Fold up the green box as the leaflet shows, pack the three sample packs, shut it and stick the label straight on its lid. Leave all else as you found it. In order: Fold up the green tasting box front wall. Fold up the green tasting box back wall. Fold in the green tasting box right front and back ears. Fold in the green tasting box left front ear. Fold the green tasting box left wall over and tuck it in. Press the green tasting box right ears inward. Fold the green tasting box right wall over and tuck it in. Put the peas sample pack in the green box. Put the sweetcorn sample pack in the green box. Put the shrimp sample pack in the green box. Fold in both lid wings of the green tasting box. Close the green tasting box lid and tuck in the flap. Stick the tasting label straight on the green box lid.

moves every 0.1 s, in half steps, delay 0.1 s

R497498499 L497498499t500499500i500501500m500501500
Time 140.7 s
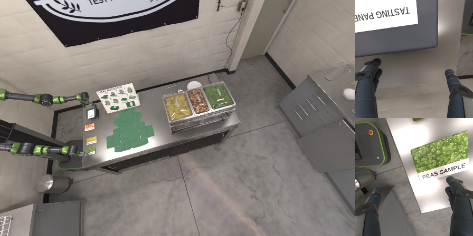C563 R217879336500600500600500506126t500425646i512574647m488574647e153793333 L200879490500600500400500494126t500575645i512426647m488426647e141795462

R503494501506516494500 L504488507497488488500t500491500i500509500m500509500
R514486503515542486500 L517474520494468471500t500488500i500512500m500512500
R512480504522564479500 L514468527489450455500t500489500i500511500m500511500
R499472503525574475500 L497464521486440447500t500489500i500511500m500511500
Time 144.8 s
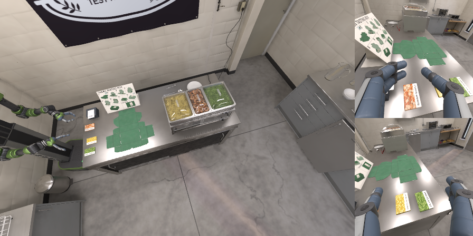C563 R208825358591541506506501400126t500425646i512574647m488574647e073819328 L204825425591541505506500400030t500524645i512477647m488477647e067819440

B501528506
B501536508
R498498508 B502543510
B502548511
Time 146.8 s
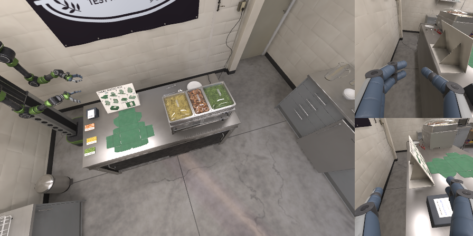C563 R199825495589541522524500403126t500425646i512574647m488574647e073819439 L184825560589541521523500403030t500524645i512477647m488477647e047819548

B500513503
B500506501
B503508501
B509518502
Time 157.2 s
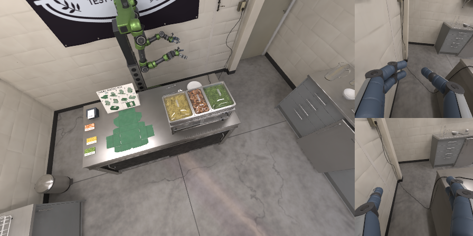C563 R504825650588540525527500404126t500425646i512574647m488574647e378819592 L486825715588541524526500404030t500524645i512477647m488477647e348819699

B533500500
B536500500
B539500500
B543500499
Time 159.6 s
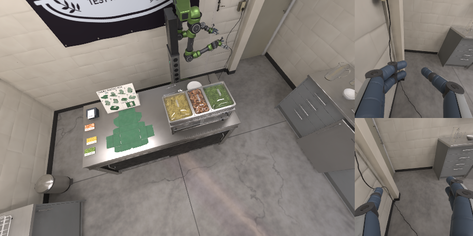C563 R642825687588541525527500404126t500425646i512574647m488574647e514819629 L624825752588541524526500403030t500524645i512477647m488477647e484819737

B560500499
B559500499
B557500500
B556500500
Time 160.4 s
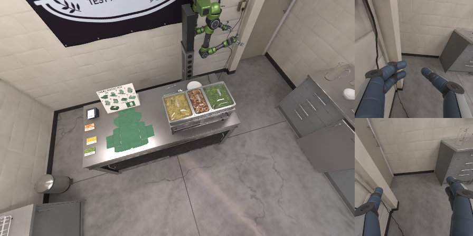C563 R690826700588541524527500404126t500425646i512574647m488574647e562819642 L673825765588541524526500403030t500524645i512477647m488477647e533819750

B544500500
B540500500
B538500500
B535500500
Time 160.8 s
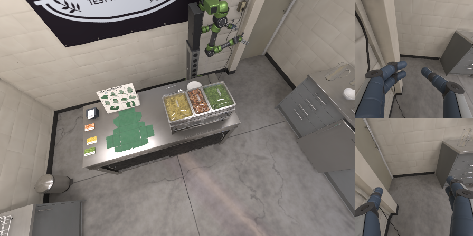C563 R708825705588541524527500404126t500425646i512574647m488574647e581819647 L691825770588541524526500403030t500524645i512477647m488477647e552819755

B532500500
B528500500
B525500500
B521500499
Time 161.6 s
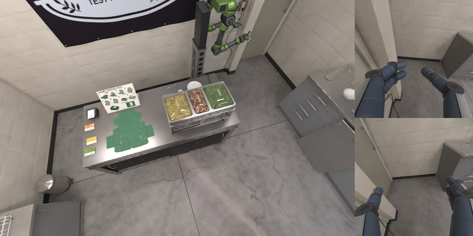C563 R728825710588541524527500404126t500425646i512574647m488574647e603819653 L710825775588541524526500403030t500524645i512477647m488477647e573819761

B503500500
B503500497
B507500492
B513500484
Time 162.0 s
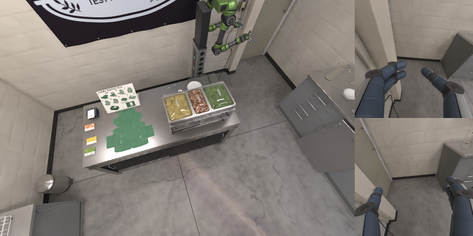C563 R730825710588540524526500403126t500425646i512574647m488574647e604819654 L712825775588541523525500403030t500524645i512477647m488477647e575819762

B520500477
B526499470
B531499464
B535498457
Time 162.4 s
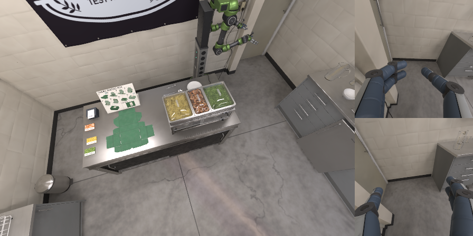C563 R739825701590540517519500402126t500425646i512574647m488574647e609819654 L726825767590540516518500402030t500524645i512477647m488477647e587819764

B540498451
B544498446
B548498442
B552497438
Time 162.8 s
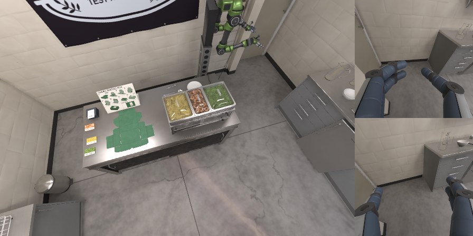C563 R754825681591540503503500400126t500425646i512574647m488574647e618819655 L752825748591541502502500400030t500524645i512477647m488477647e612819766

B555496434
B558496430
B560496428
B561496426
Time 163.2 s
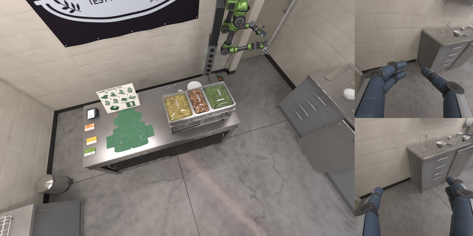C563 R770825651590541484483500402126t500425646i512574647m488574647e631819653 L782825717590541483482500402030t500524645i512477647m488477647e647819763

B561496425
B562496425
B562496426
B561496427
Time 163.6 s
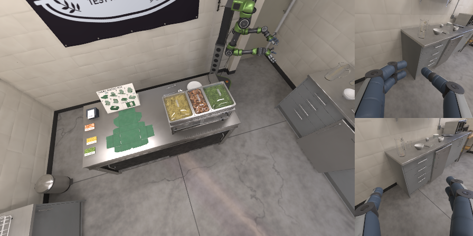C563 R779825614584541464461500408126t500425646i512574647m488574647e644819648 L806825676584541463460500408030t500524645i512477647m488477647e686819752

B559496428
B557496431
B554496434
B551497438
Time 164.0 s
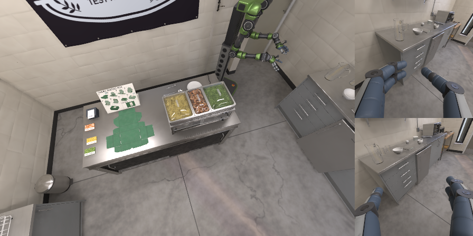C563 R780825578574541447442500419126t500425646i512574647m488574647e656819640 L820826632574541446441500419030t500524645i512477647m488477647e719819732

B548497442
B544498447
B539498452
B535499458
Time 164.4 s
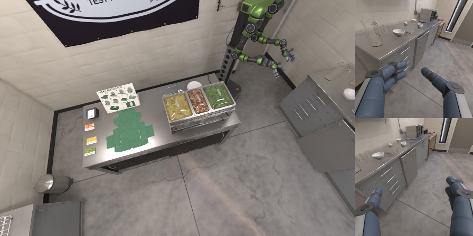C563 R775825549564541435429500430126t500425646i512574647m488574647e663819632 L823825596564541434428500430030t500524645i512477647m488477647e742819712

B530499464
B524499471
B518500478
B512500485
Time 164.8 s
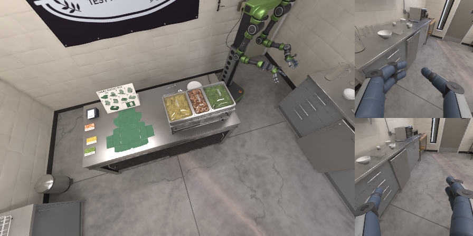C563 R770826533557541429422500437126t500425646i512574647m488574647e668819626 L823826575556541428421500438030t500524645i512477647m488477647e755819696

B506500492
hold
hold
hold
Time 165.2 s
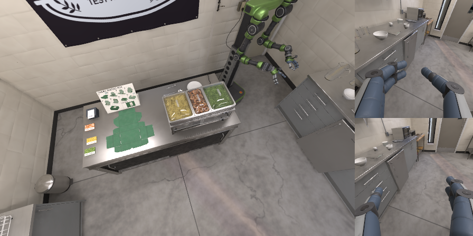C563 R768825530556541427421500439126t500425646i512574647m488574647e668819625 L822825571555541427420500440030t500524645i512477647m488477647e758819692

hold
hold
hold
B502500499
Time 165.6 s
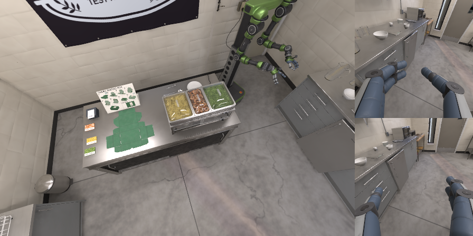C563 R769825530556541427421500439126t500425646i512574647m488574647e669819625 L822825571555541427420500440030t500524645i512477647m488477647e758819692

B506499498
B511498496
B516498495
B520497494
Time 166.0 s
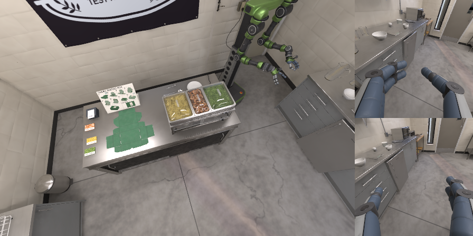C563 R769825527555540427420500440126t500425646i512574647m488574647e670819623 L823825568554540426420500441030t500524645i512477647m488477647e759819690

B524496492
B528496490
B532496489
B536495488
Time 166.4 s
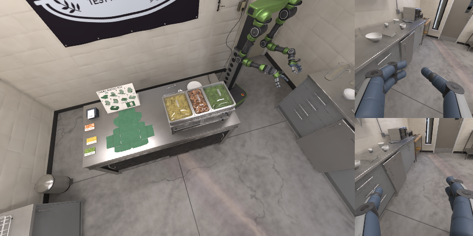C563 R771825515553540426419500442126t500425646i512574647m488574647e674819615 L826825554552541425418500443030t500524645i512477647m488477647e765819679

B540494487
B543493486
B546493485
B549493484
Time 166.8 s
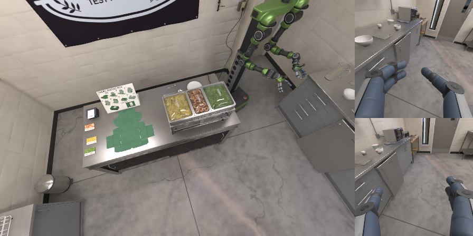C563 R773825497550540423416500445126t500425646i512574647m488574647e680819601 L830825534549541423416500446030t500524645i512477647m488477647e774819662

B552492482
B555491481
B557491481
B559491481
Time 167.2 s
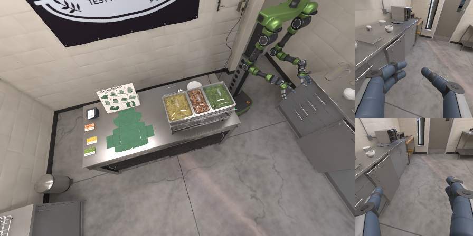C563 R775825473546540421413500450126t500425646i512574647m488574647e687819582 L834825507545541420413500451030t500524645i512477647m488477647e784819638

B561491480
B562490479
B563490479
B563490479
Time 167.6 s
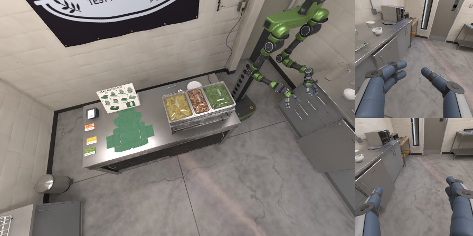C563 R776825445541541418410500456126t500425646i512574647m488574647e695819560 L836825475540541418410500456030t500524645i512477647m488477647e795819610

B564490479
B564490478
B564490478
B564490479
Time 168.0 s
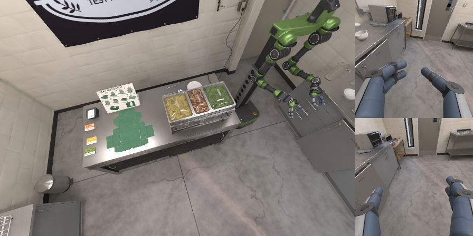C563 R774825416535541416408500462126t500425646i512574647m488574647e701819536 L837825441534541415407500462030t500524645i512477647m488477647e804819579

B563490479
B561490479
B560491480
B559491481
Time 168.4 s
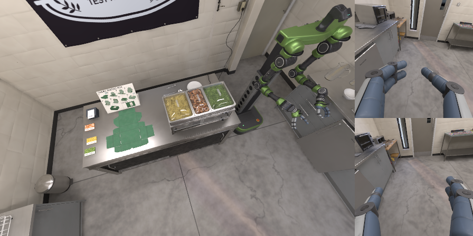C563 R771825387530541414405500468126t500425646i512574647m488574647e706819512 L835825409529541413405500468030t500524645i512477647m488477647e812819548

B556491481
B554492482
B552493483
B549493484
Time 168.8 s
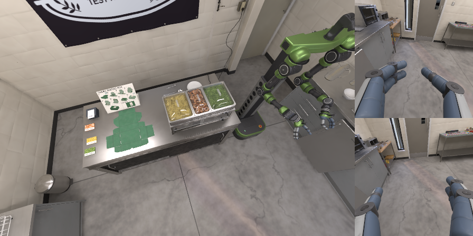C563 R767825362525541412404500473126t500425646i512574647m488574647e709819490 L832825380524541412404500474030t500524645i512477647m488477647e817819521

B545493485
B542493486
B539494487
B535495488
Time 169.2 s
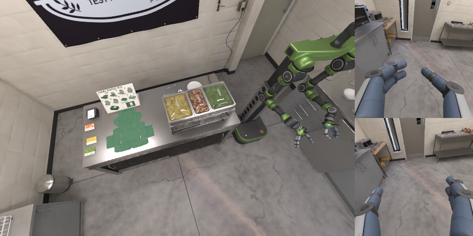C563 R763825343521541411403500477126t500425646i512574647m488574647e711819472 L828825358520541411402500478030t500524645i512477647m488477647e819819498

B531495489
B527496491
B523497493
B519498494
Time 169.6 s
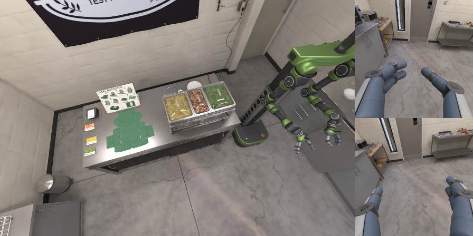C563 R759825329518541410402500480126t500425646i512574647m488574647e711819460 L825825342517541410402500481030t500524645i512477647m488477647e821819482

B514498495
B510498496
B505499498
B503500499
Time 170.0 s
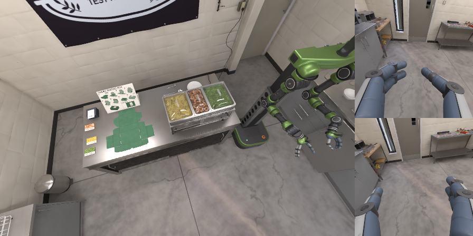C563 R757825324517541410402500482126t500425646i512574647m488574647e711819454 L824825336516541410402500482030t500524645i512477647m488477647e821819474

B504500496
B508500490
B513501485
B519501480
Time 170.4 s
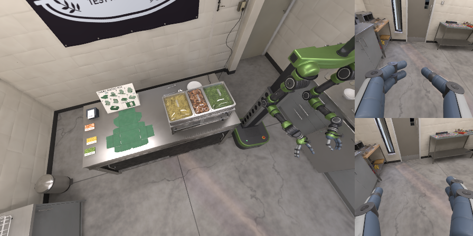C563 R755825323515540410401500484126t500425646i512574647m488574647e711819452 L821825333514540410401500484030t500524645i512477647m488477647e822819471

B524501474
B528501469
B531501464
B535500459
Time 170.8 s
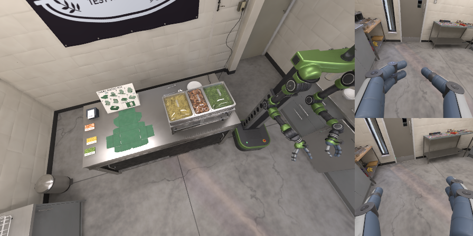C563 R745825312507541409400500492126t500425646i512574647m488574647e712819447 L812825318507541409400500493030t500524645i512477647m488477647e824819457

B539500455
B543501451
B547501447
B550500444
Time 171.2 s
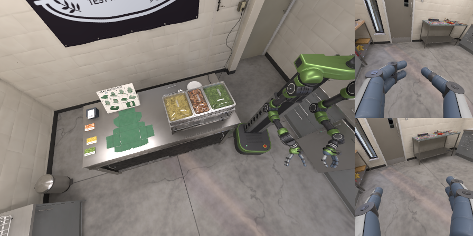C563 R726825300494540409400500506126t500425646i512574647m488574647e713819438 L793825295494540409400500507030t500524645i512477647m488477647e824819432

B553500441
B555500437
B557500435
B559500433
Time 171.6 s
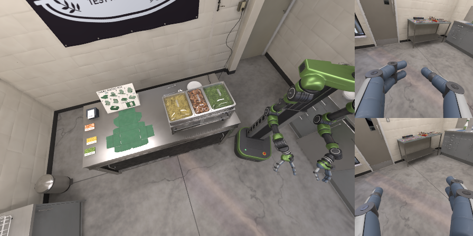C563 R699825286478541411403500525126t500425646i512574647m488574647e711819425 L764825269477541412403500525030t500524645i512477647m488477647e820819400

B561500431
B562499429
B563499429
B564499428
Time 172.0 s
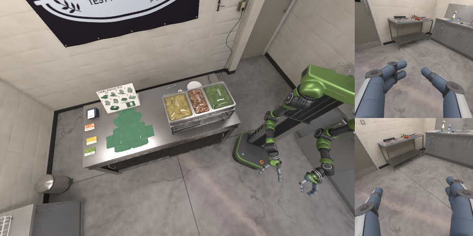C563 R665825278459541418410500545126t500425646i512574647m488574647e706819411 L725825247459541419411500545030t500524645i512477647m488477647e808819363

B564500428
B563500428
B562500429
B561499430
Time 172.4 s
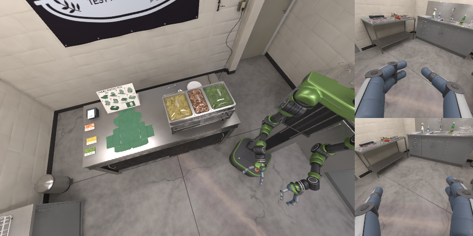C563 R629825276442541429422500563126t500425646i512574647m488574647e699819397 L681825234442541430423500564030t500524645i512477647m488477647e787819329

B560499432
B559500434
B557500436
B554500438
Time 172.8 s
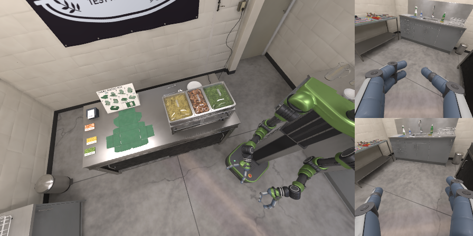C563 R595825283429541442437500578126t500425646i512574647m488574647e689819387 L638825230429541443438500578030t500524645i512477647m488477647e761819301

B551500441
B548500445
B545500449
B542501453
